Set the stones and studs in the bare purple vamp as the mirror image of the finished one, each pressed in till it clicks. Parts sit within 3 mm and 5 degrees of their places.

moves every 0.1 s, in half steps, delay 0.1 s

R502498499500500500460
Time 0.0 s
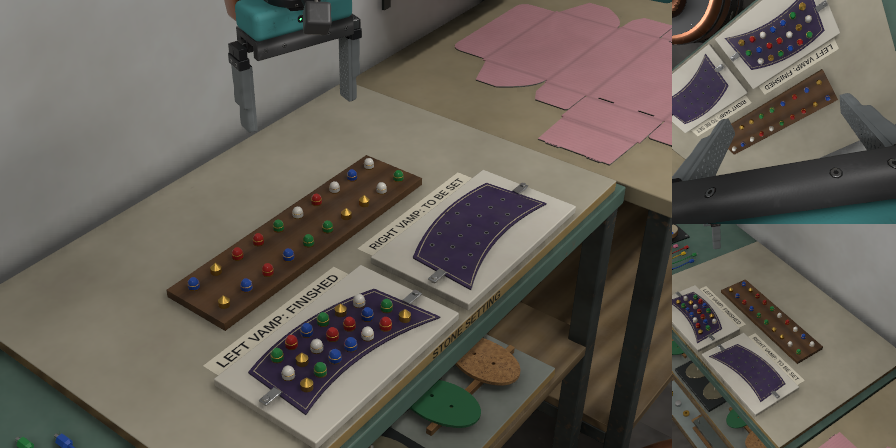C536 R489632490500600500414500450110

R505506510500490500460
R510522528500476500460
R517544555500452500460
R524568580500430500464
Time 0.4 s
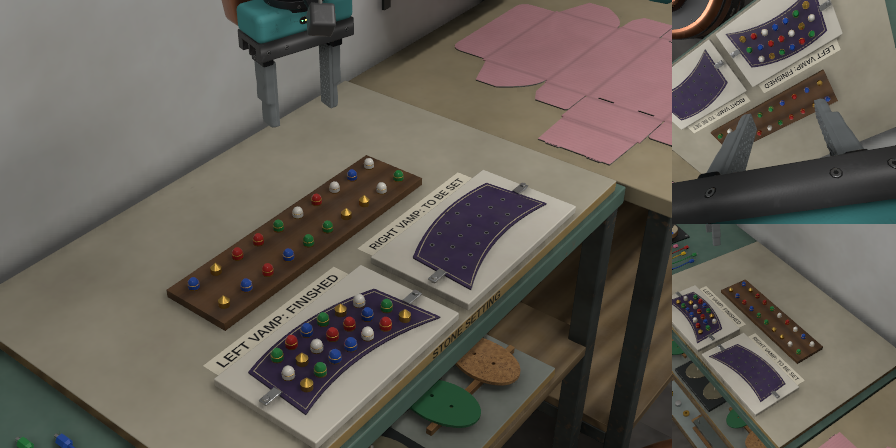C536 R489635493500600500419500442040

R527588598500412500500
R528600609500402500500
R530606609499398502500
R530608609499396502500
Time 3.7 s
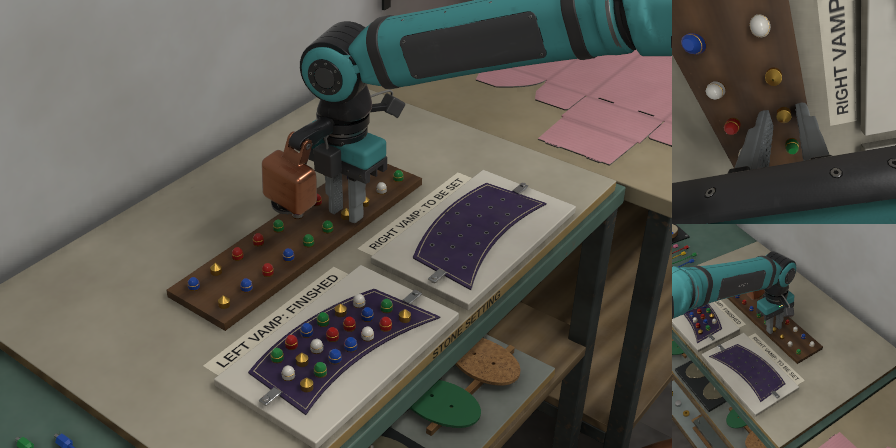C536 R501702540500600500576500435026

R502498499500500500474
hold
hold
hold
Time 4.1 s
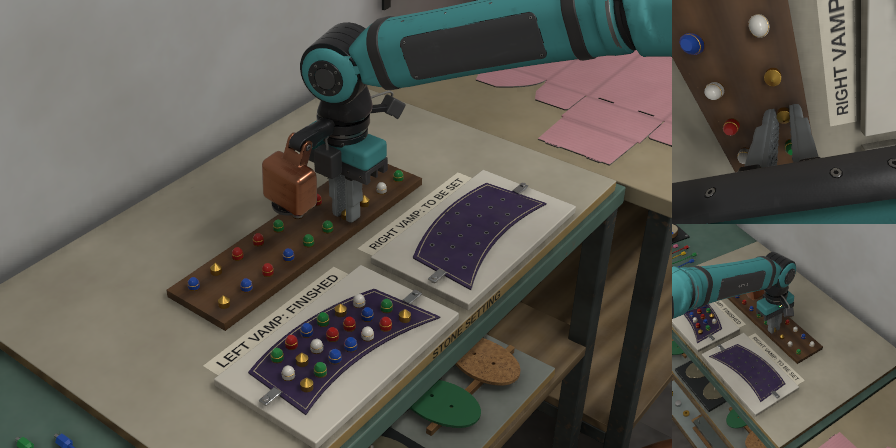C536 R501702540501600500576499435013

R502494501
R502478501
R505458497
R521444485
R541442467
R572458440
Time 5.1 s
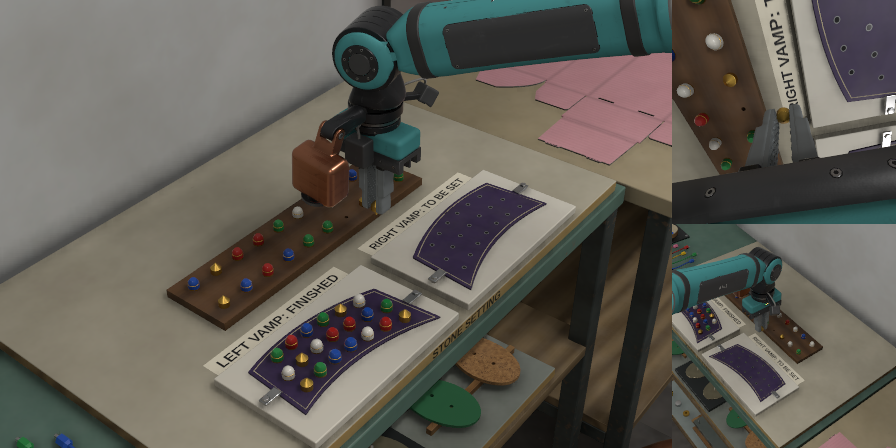C536 R513693530500600500576500435013

R622502399
R608506411
R588510428
R557508455
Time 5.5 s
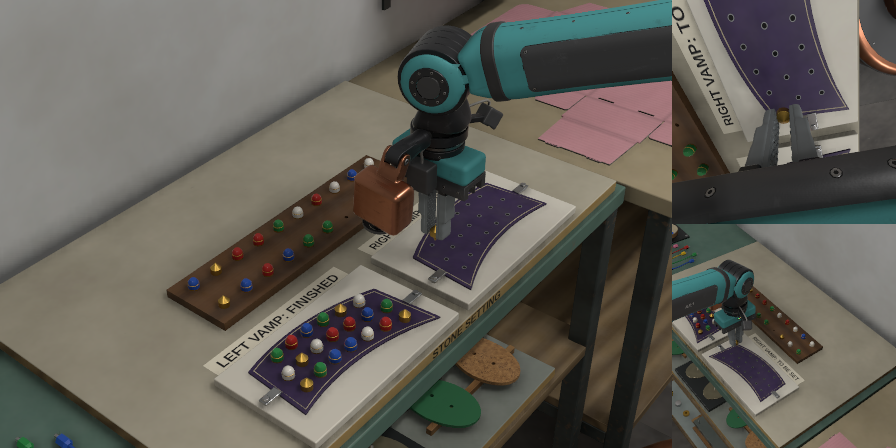C536 R531694515500600500576500435013

hold
hold
R506500495
hold
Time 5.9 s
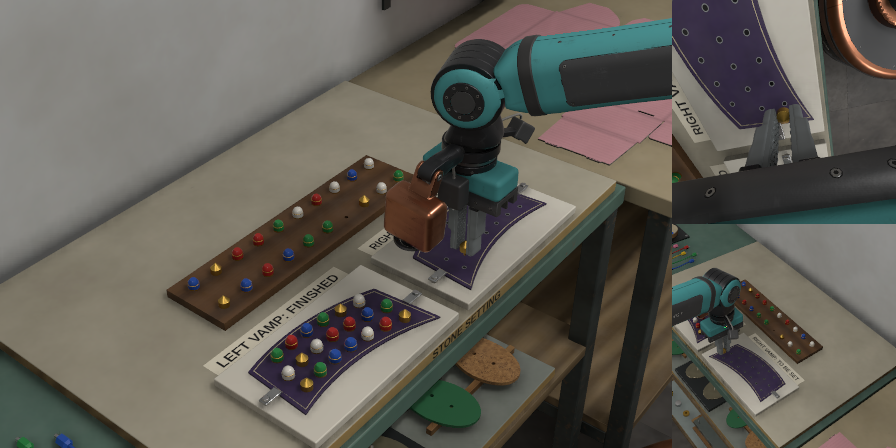C536 R538695510500600500576500435013

hold
hold
hold
R498510499
R498524499
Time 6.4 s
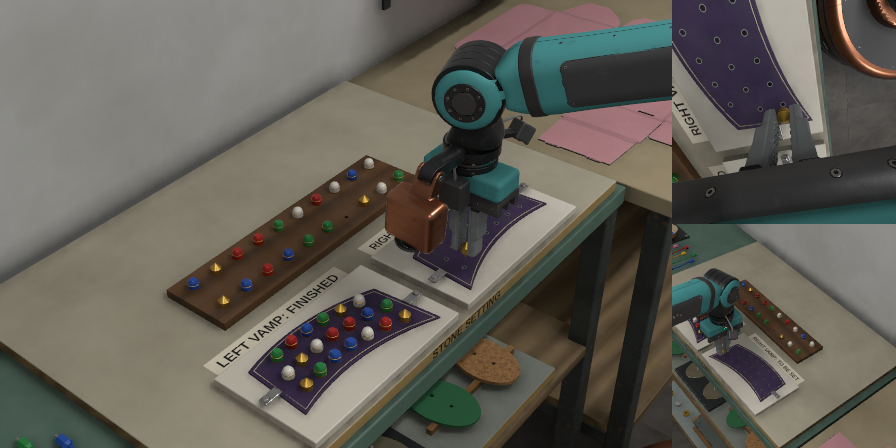C536 R539695510501600500576500435013

R498530499
R501530498
R501522498
R502518499
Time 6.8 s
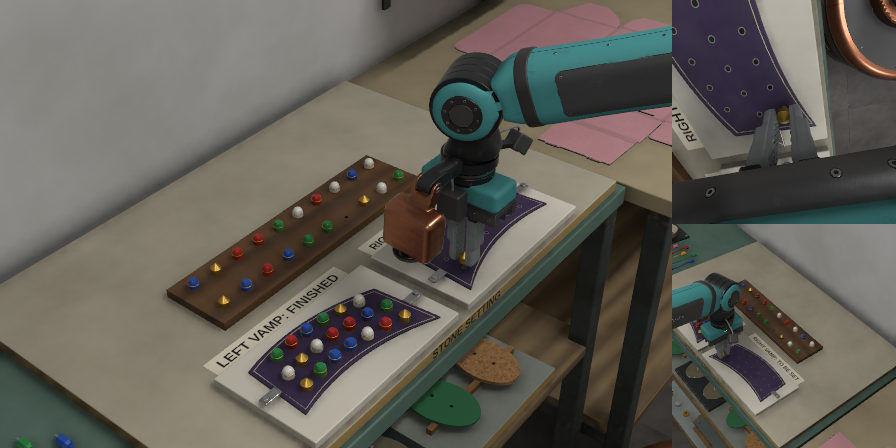C536 R538699510501600500576499435013

hold
hold
hold
hold
hold
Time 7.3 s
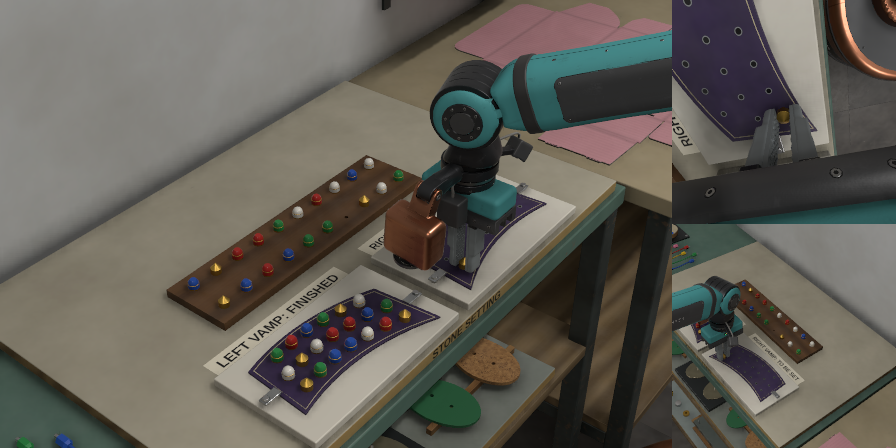C536 R538701510501600500576499435013

R501500498500500500510
R501500498500500500505
R501496498
R502482501
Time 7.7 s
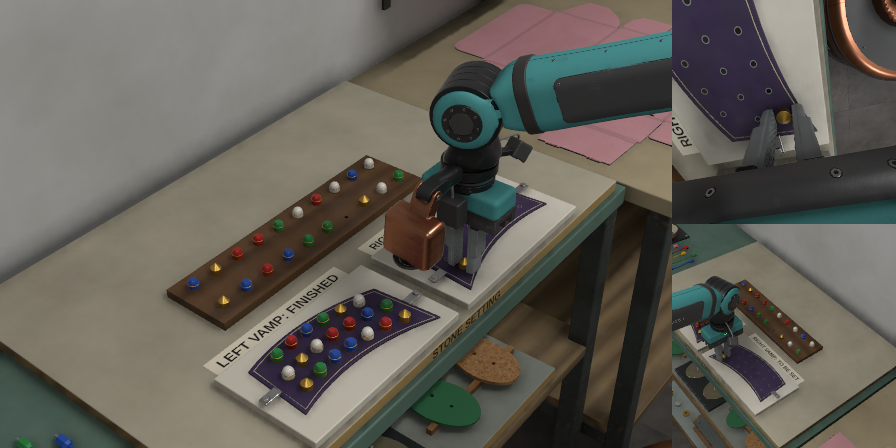C536 R538702510501600500576499435018

R502468501
R502466501
R502472499
hold
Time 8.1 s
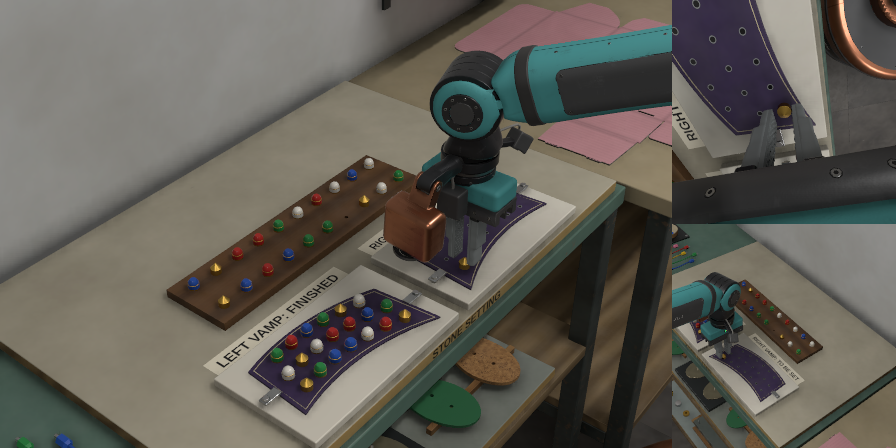C536 R538697510501600500576499435018

R501490498
hold
R501496498499500502482
hold
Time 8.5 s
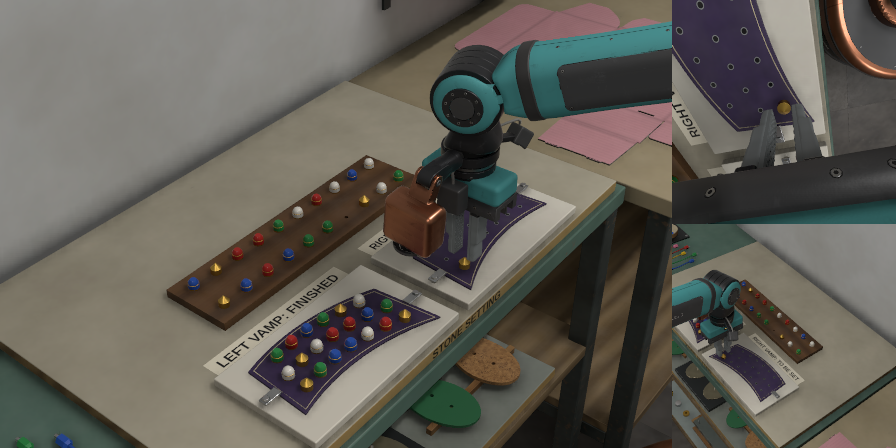C536 R538696510501600500576499435018

hold
hold
R502500501
R502508501
R502518499
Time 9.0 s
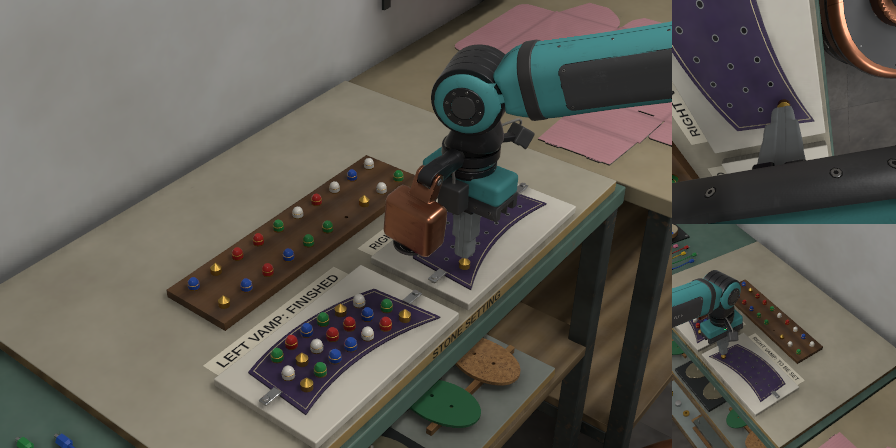C536 R538697510500600499576500435000

R502528499
R501534498
R502528499
hold
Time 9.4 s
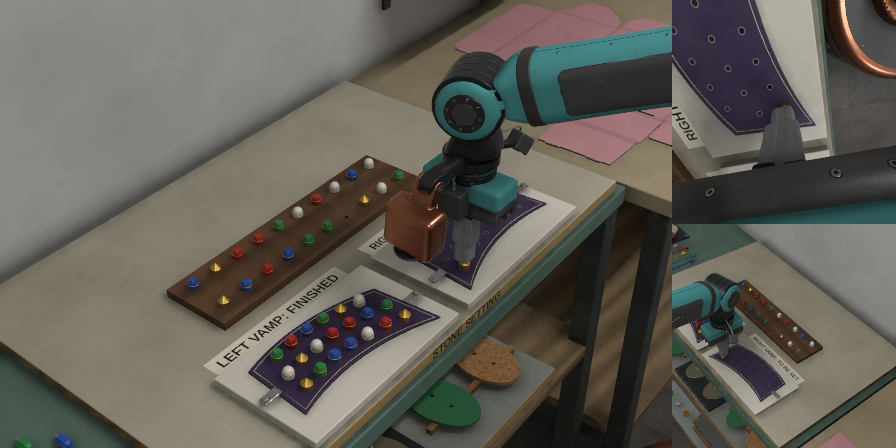C536 R538699510499600500576500435000

R502526499501500498500
hold
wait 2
R502502499
R499482502501500498526
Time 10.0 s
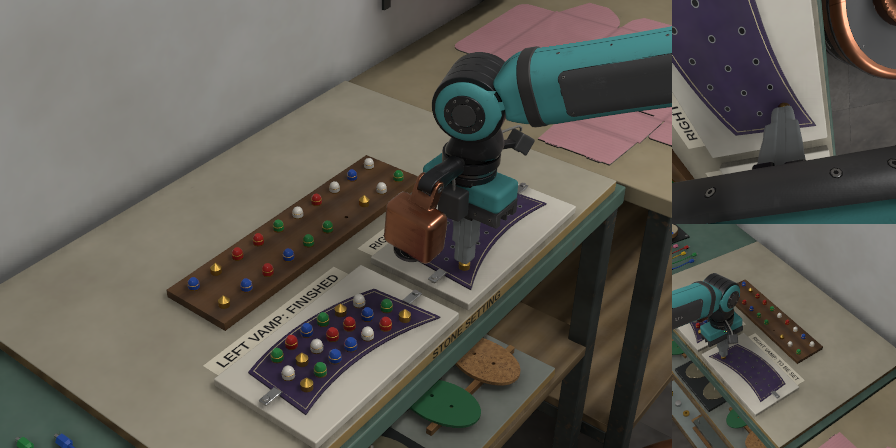C536 R538699510500600500576500435000

R486474512
R469470526500500500500
R442474547
R422484566
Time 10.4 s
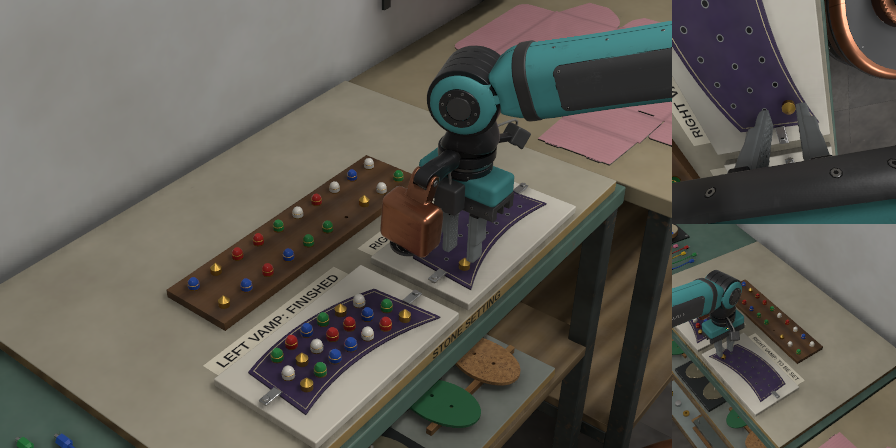C536 R536696511500600500576500435026

R406492578
R399496585
R397498586
R396498588
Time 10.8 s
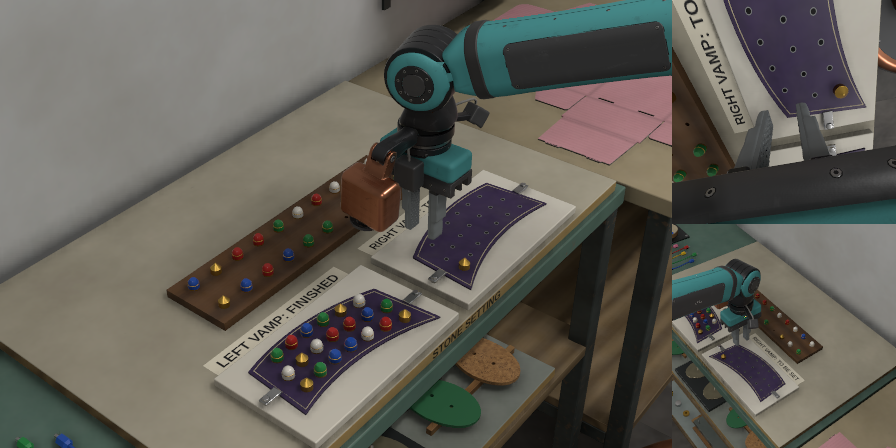C536 R524695522500600500576500435026

R396500588
R396500588
R396502588
R399504587
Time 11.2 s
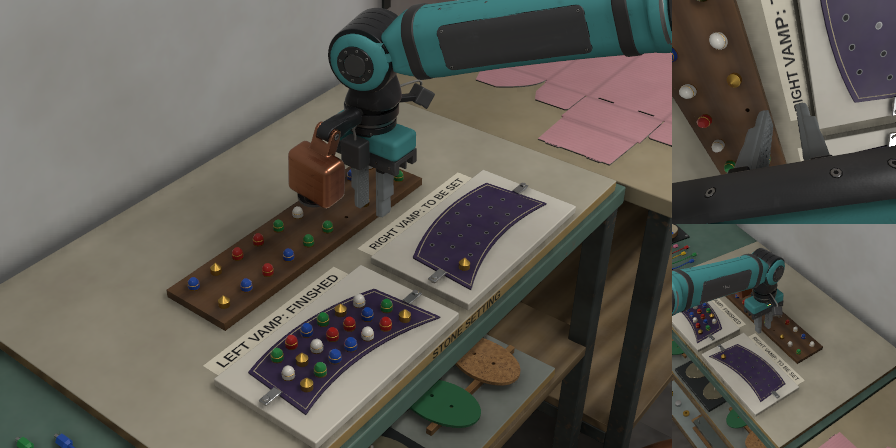C536 R508695535500600500576499435026

R412512576
R432518561
R457516539
hold
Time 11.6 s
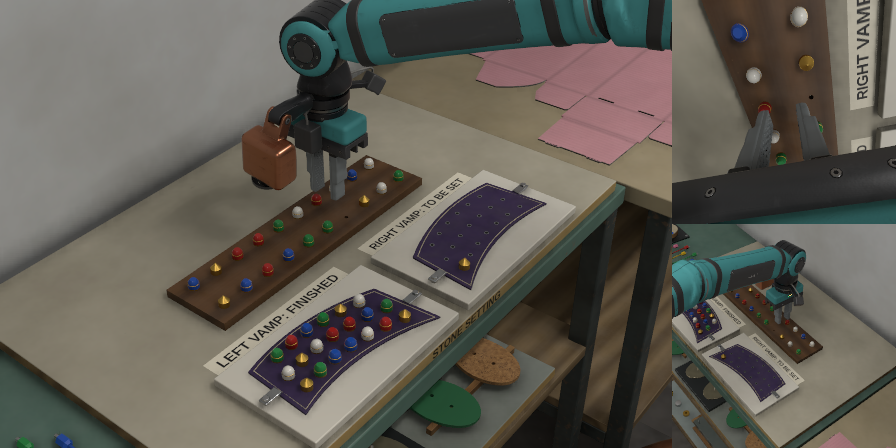C536 R492697548500600500576499435026

hold
hold
hold
R502512501
